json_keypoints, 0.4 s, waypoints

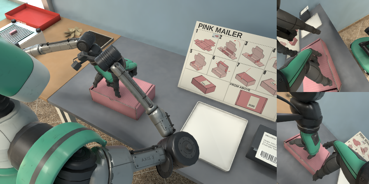R 458 -56 168, -1 0 -100, 97 25 -1, 96, tips 15 -12 123, 23 106 124, 7 106 125, -10 40 66, -21 39 60. L 446 25 96, -5 23 -97, -19 95 23, 65, tips 15 6 124, 16 -104 124, 7 -43 74, -10 -40 66, -21 -39 60. Base. Camera -38 -479 783, 56 40 -72, 54 -84 -5
{"right": {"points": [458.9, -55.7, 288.5, 401.6, -70.2, 169.0, 513.9, -41.2, 167.9], "thumb": [15.0, -12.3, 123.0], "index": [23.5, 106.0, 124.1], "middle": [6.6, 106.3, 125.3], "ring": [-9.6, 40.4, 65.8], "little": [-21.5, 39.2, 59.7]}, "left": {"points": [452.6, -2.3, 212.5, 438.3, 65.3, 105.7, 454.0, -15.4, 85.9], "thumb": [15.1, 5.7, 124.4], "index": [15.6, -104.2, 124.2], "middle": [6.6, -43.4, 73.7], "ring": [-9.5, -40.4, 66.1], "little": [-21.4, -38.8, 59.7]}, "base": [0.0, 0.0, 0.000]}

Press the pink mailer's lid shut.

{"right": {"points": [458.4, -55.2, 287.8, 401.1, -69.8, 168.3, 513.4, -40.7, 167.2], "thumb": [15.0, -11.8, 123.4], "index": [23.5, 106.3, 124.6], "middle": [6.7, 105.9, 125.3], "ring": [-9.7, 40.4, 65.4], "little": [-21.1, 39.5, 59.2]}, "left": {"points": [453.0, -5.2, 223.8, 438.5, 65.5, 118.8, 453.7, -15.5, 96.8], "thumb": [14.4, 5.6, 124.9], "index": [15.5, -104.6, 123.4], "middle": [6.6, -43.4, 73.8], "ring": [-9.5, -40.4, 66.2], "little": [-21.0, -38.9, 59.1]}, "base": [-0.1, 0.3, 0.001]}
